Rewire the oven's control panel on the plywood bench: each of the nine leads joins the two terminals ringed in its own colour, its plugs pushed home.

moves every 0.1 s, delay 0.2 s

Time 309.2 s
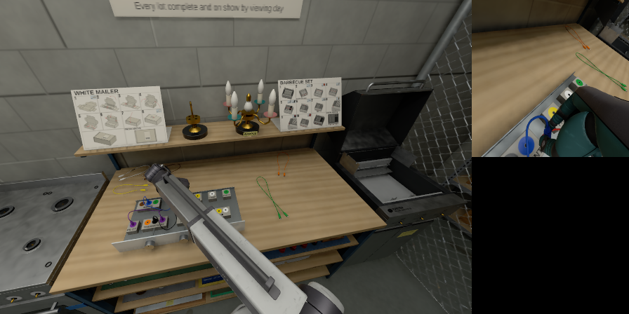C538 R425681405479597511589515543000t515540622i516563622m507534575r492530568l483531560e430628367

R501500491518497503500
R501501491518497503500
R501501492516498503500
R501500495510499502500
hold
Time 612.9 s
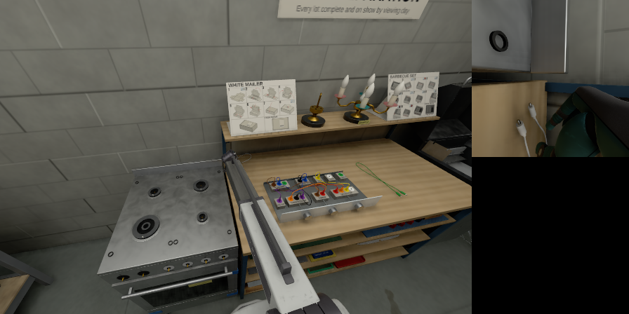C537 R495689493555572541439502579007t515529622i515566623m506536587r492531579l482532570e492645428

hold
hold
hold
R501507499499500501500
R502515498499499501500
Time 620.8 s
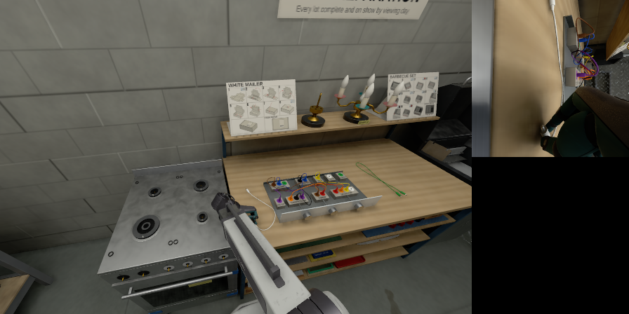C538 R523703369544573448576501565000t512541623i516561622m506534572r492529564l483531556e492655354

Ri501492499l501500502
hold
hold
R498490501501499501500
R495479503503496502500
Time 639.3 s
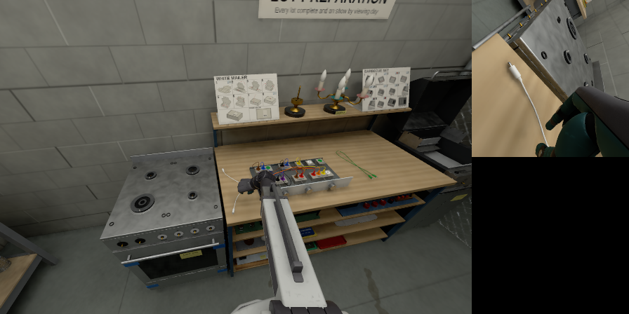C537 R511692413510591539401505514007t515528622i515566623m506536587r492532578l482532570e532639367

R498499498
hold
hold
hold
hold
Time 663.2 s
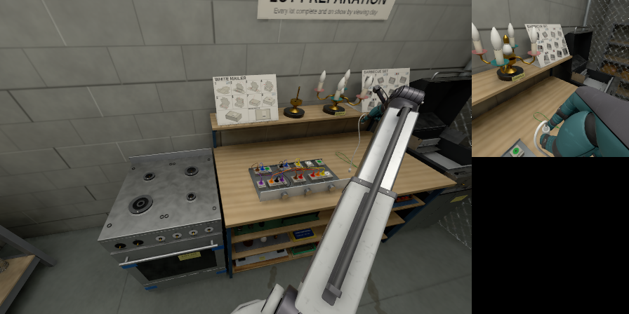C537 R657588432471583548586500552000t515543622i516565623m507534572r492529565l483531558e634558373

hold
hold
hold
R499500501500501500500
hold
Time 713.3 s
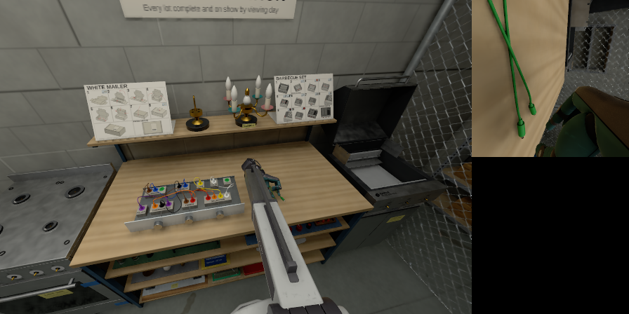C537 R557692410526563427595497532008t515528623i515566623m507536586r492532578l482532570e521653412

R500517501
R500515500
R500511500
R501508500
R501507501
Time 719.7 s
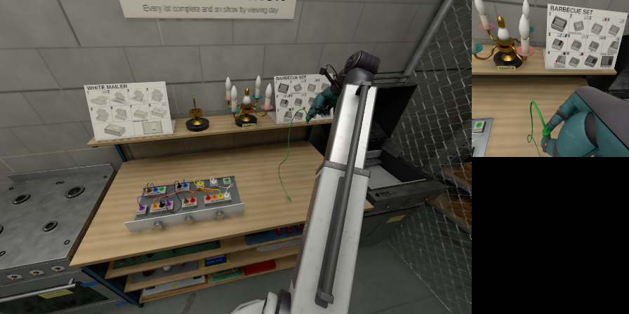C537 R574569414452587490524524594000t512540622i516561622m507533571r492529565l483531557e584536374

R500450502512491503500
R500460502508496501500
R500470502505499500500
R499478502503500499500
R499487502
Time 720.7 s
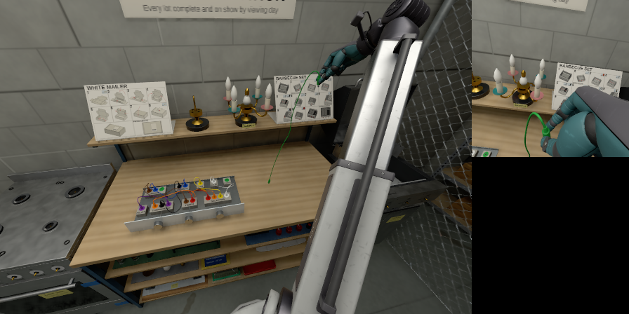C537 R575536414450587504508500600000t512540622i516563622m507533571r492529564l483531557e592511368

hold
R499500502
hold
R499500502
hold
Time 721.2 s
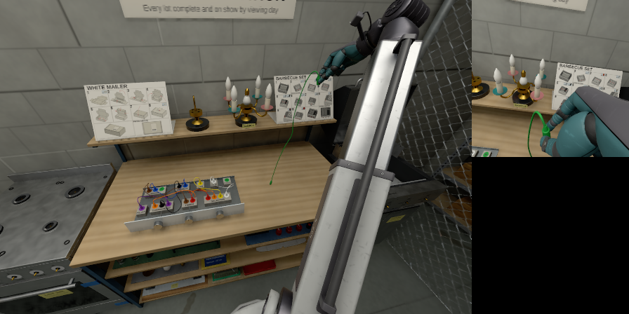C537 R575536414450587504508500600000t513540622i516563622m507533571r492529565l482531558e592511368

hold
hold
hold
hold
hold
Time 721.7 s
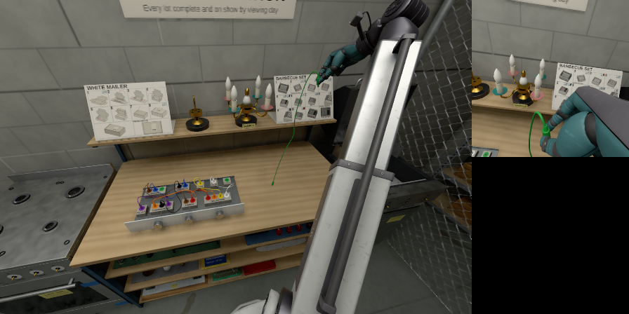C537 R575536414450587504508500600000t513540622i516563622m507533571r492529565l482531558e592511369

hold
hold
Rt500506498i501494499m500500501r499500500l501500501
R498501500
R493502494499503499500
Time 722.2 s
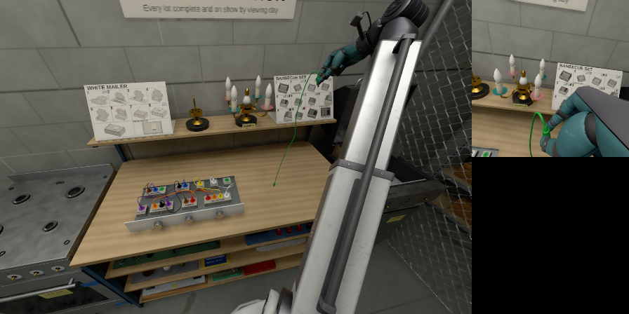C537 R575536414450586504508500600000t513540622i516563622m507533572r492529565l482531558e592511369

R487505488497507499500t501509498i501493499r500500499
R482514486495509499500
R479522487494510500500
R477525490493510500500
R475525491493509499500t501511496i501493499
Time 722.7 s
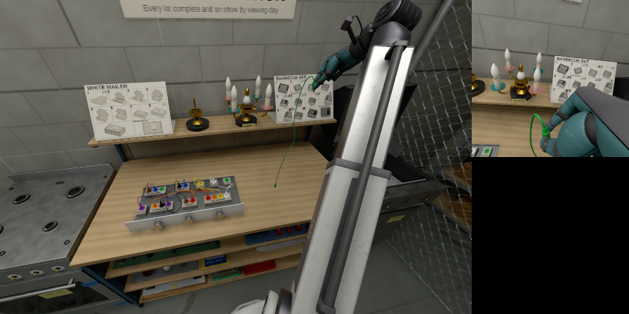C537 R568542408451587504520506598000t512540623i516562622m507533572r492529565l482531558e582515362

R472523491494509499500t502512495i501491498m500499499r500500498l501500500
R468522489495509499500t502514494i501490497
R464520486495510499500t503515494i502488497m500499498l501500499
R461520483496512498500t503516493i502486496
R460524483496513498500t503517493i502484496
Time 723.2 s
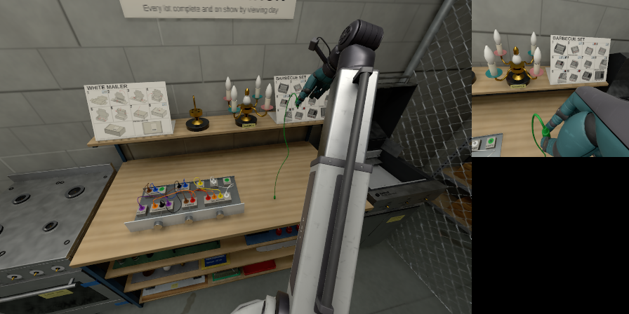C537 R554553403453588503535515592000t512541622i516562622m507533572r492529565l483531558e567523358

R460527483496512498500
R459526484496511498500
R457524484497511498500t504518493
R456521484499510498500
R455517484500508499500
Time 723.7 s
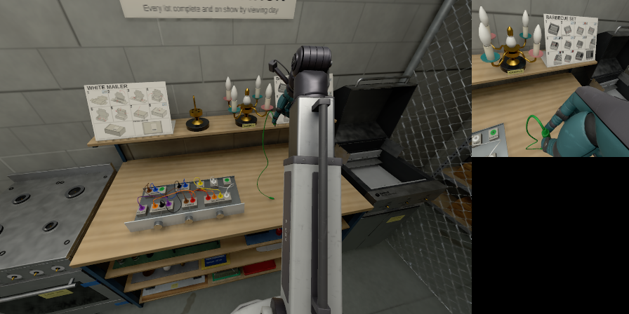C537 R532566393458590508556520580000t511540623i516560622m507533571r492529564l483531557e542534348

R454511485501505499500
R453507486502504499500t505520492i502488497
R453503487502503499500
R453501486502502499500
R453499485503502500500
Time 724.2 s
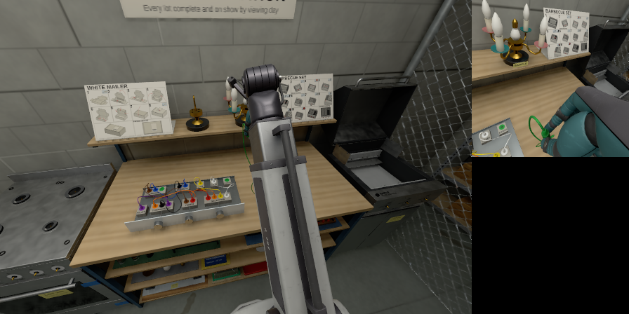C537 R507573384462591515567516573000t511540623i516560622m507533571r492529564l483531557e517542339

R454497484504502501500
R456495482505502501500
R457493481506503501500t506520491
R458490480506503502500
R458488479507503502500
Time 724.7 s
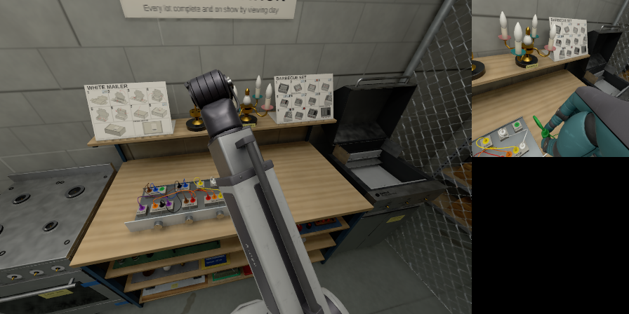C537 R482572375464590524570509570000t511540623i517560622m507533571r492529564l483531557e495543328

R459485477508504503500
R460483476509504504500
R461479476510505505500
R463477476510506506500
R466479477509506506500t507519492
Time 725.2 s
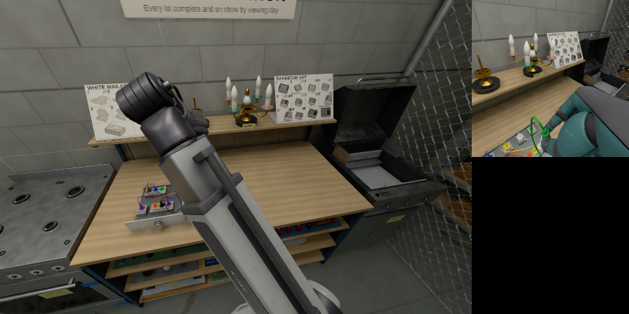C537 R459564363463583541576502565000t511540623i517560622m507533571r492529564l483531557e475541313

R469483480509505506500
R475485482508503505500
R481486482506502505500
R484485482506502505500
R485484483506502505500
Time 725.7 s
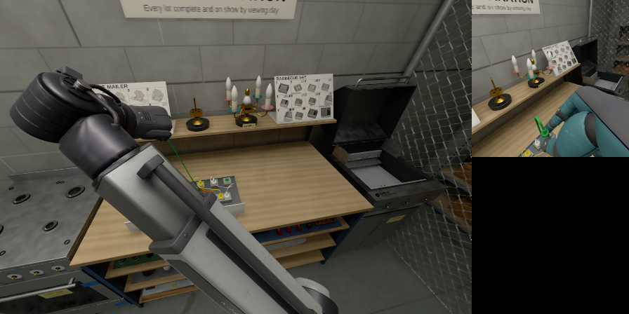C537 R441552350460570558582499558000t512540623i517560622m507533571r492529564l483531557e457537296

R485482484507503506500
R487482486507503506500t505517493i501491497
R493489492t505516494i501492498
Rt504514495i500494499
Rt504511496i500497499
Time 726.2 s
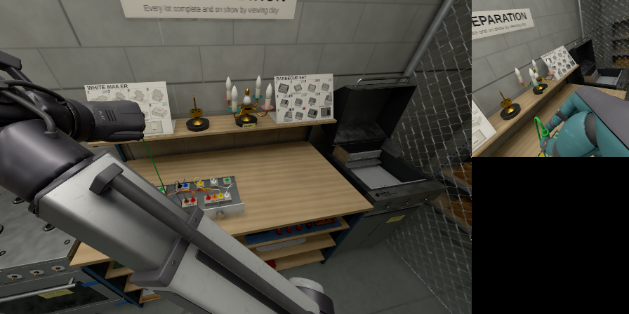C537 R434543341457560568584500554000t513540623i516560622m507533571r492529564l483531557e451534287

Rm500500501l501500501
R501500502l501500502
Rt502510497i501494499
hold
R502499503
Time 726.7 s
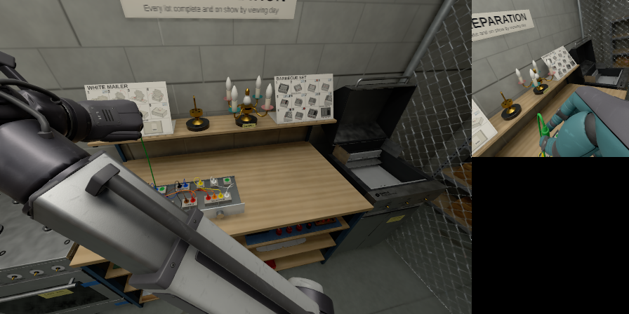C537 R434543342457560568584500554000t514540623i516562622m507533572r492529564l483531558e451534287

hold
hold
hold
R497502507500501501500t501511496i501492498r499500500
R493504513500502501500r499500499
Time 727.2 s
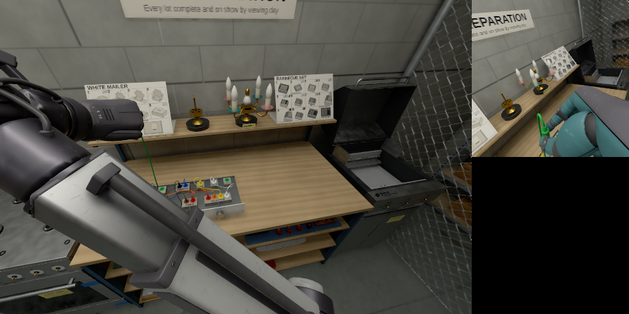C537 R434543342457560567584500554000t514540623i516562622m507533572r492529564l483531558e451533287

R487507521i501491498m500499499l501500500
R482508528r500500498
R479510536t501512495i501490498
R479510540500500499500t502515494i502487497m500499499
R485508536499500499500t502517493i502485496
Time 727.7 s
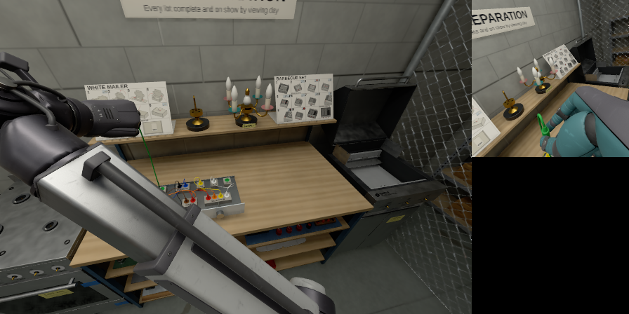C538 R432547348457560568585501553000t513541623i516562622m507533571r492529564l483530557e450535291

R492504528t503519491i503484495
R496502521t503521490i503482494l501501500
R497502517t504523489i504480493
R498502516499500500500t503516493i502486496m500500498
R498502516t503510496i500492498
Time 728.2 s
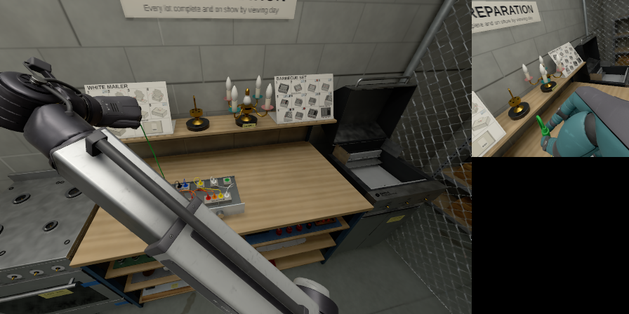C537 R421550367458561568585500552000t512541622i517561622m507533571r492529564l483531557e437537309

R498501516
R498501515500500499500t505511496
R498501514
R499501515
R499501515499500500500
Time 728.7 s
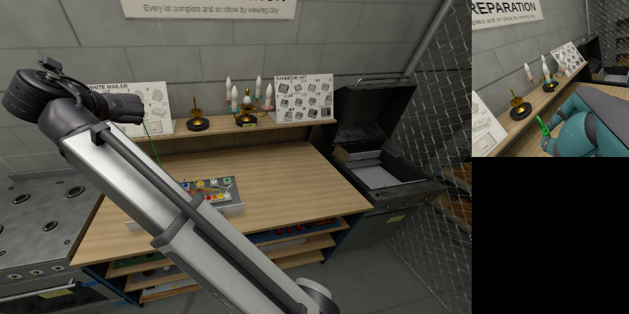C537 R419551374459562567585500552000t512541622i516562622m507533571r492529564l483531557e436537315

R499502515
R498502515
R498501515t502511496
R498501515499500499500
R499502515
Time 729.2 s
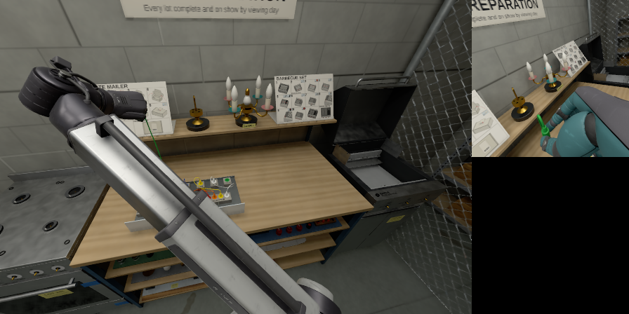C537 R418552382459562567585500552000t513541622i516562622m507533571r492529564l483531557e434537323

R498502515
R498501516
R498501517499500500500
R498502517
R498502519
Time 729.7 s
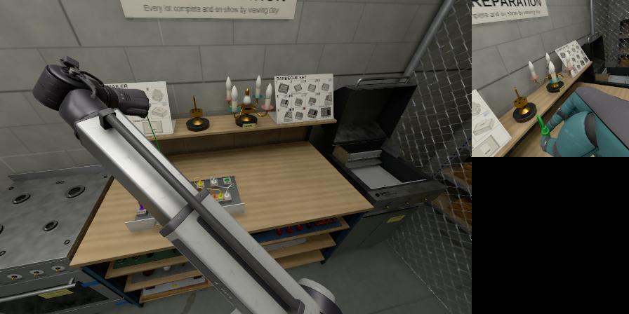C537 R416553390460564566585500552000t512541622i516562622m507533571r492529564l483531557e432537330

R497503523499500499500
R495505531
R493507539498500499500
R491513546497500499500t502512496i502490498
R489519550497500498500t502514495i502487497
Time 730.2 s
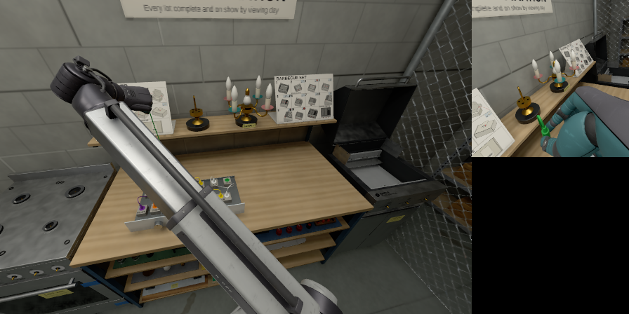C537 R414555402461565565585500552000t512541622i516562622m507533571r492529564l483531557e429538339

R489523550497500498500t502516494i502485496
R489527549497500498500t503519492i502484495
R491532546497500498500t505522490i503483494
R493536541497500498500t505524489i503480494
R494543531496500498500
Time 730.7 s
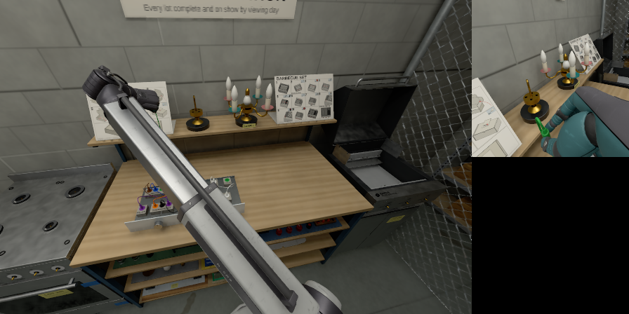C537 R407569429464571560586500552000t511541623i516561622m507533571r492529564l483531557e420546368

R493549520495500498500
R491553511495501497500t506523489
R490554505496501497500
R489554502496500498500t508522490i503485495
R488554501496500498500t509524489i503483494
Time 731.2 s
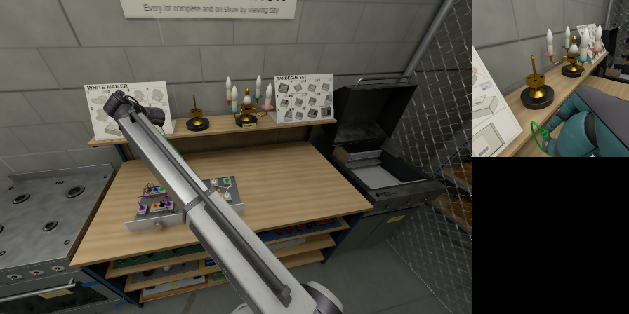C537 R403593439467577555586500551000t510540622i516559622m507533571r492529564l483531557e415562378

R488553500496500498500t509525489
R488554499497500498500t508521491i502486496
R489554497497500499500t507519492i501488496
R489554495498500499500t507516494i501489497
R489553491498500499500t507518492i501487496
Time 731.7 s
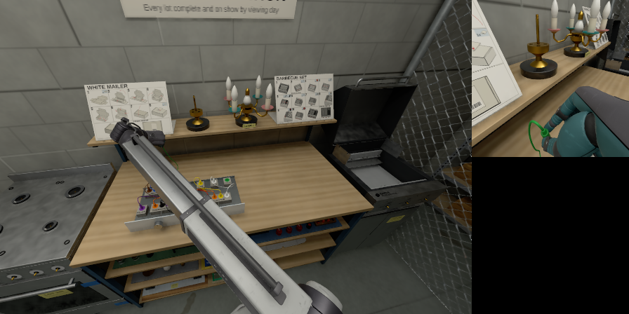C537 R396626438471581550586500551000t511541622i517560622m507533571r492529564l483531557e407590380

R490552486t506516493i501489497
R492550480t505514495i501491498
R494548475t504512496i501491498
R497547473t504511496
R498547473t503511496i501492498
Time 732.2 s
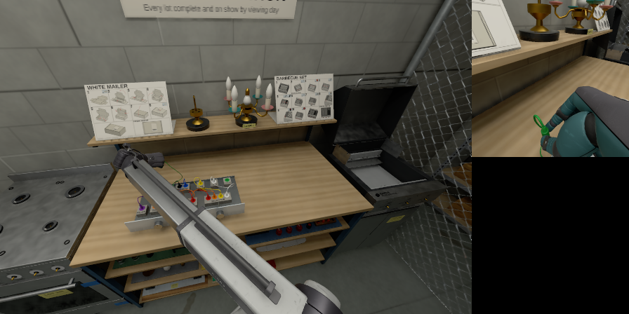C537 R391651431471582549586500550000t513541622i516562622m507533571r492529564l483531557e402610375

R499545480
R500540488
R500531495t503514495i502490498
R501522499t502513495i501491498
R501511501t502512495i501493498
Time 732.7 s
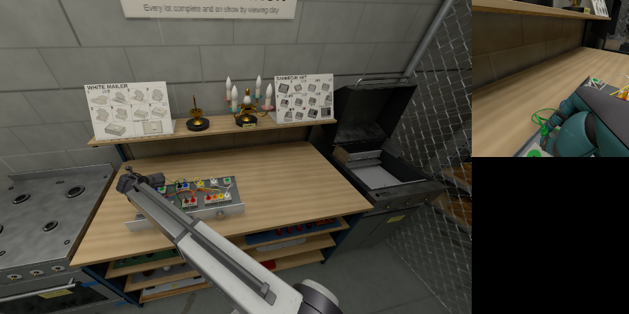C537 R390675420471582549586500550000t513541623i516561622m507533571r492529564l483531557e402632364

R501503501
hold
hold
hold
hold
hold
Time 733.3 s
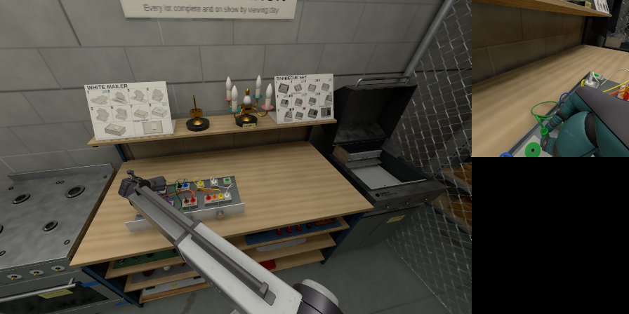C537 R390679420472583549586500550000t513541623i516561622m507533571r492529564l483531557e402637364

R501499500
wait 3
R498506505503500504500t502511496
R495513509507500508500t502510496
R495516511508500510500i501494499m500499500
R495515510508499509500t502511496
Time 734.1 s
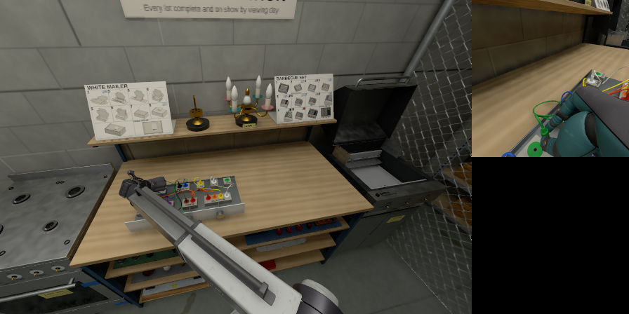C537 R389682421467578553586502550000t513540623i516561622m507533571r492529564l483531557e402640364

R497513506505499506500
R500510502t502510497
R501507501l501500501
R501505501i501495499m500500501
Rr499500500l501500502
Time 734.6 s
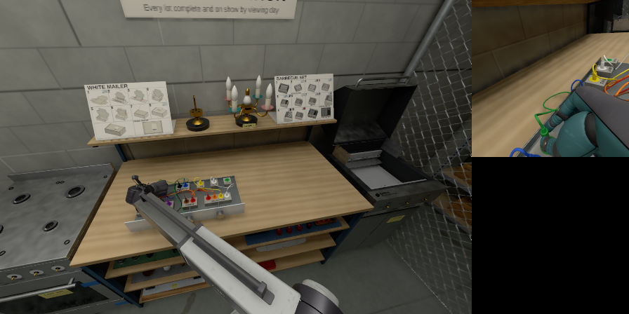C537 R387688424460571558586506551000t513540623i516561622m507533571r492529564l483531557e404648364

R501501500i500495499
hold
hold
R500500501
R500501501
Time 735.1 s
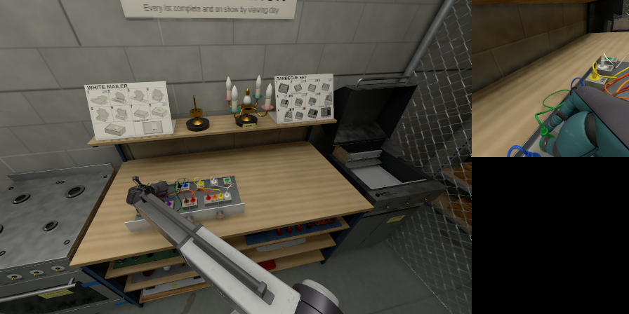C537 R387689424460571558586506551000t513540623i516561622m507533572r492529565l483531558e404649364

R500502500
R501503500
R501504501
R501504501
Rt500510496i501494499
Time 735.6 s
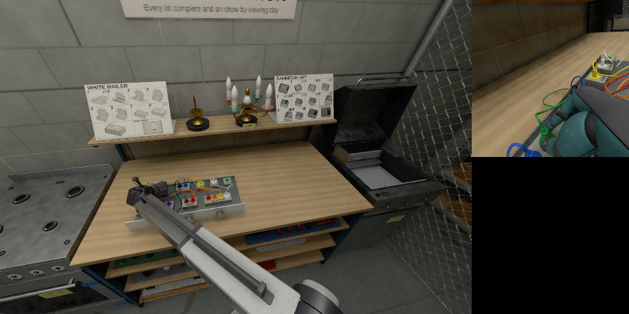C537 R387690424460571558586506551000t513540623i516561622m507533572r492529565l483531558e404650364

Rt500512495i501492498
Rt500513495i502490498m500499499r500500498l501500500
Rt500514494i502488497
Rt500516493i502485496
Ri502485496m500500499
